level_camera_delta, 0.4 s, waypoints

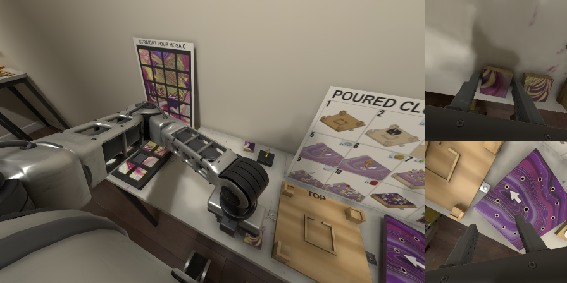R 402 302 13, 0 100 0, 95 0 32, 58. L 48 409 117, 0 100 0, 88 0 -47, 52. Base. Head 25 44. Camera 433, 0 69 72, 100 0 0

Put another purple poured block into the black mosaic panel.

R500500500500500500500 L500507500500499500458 B500500500 E499500
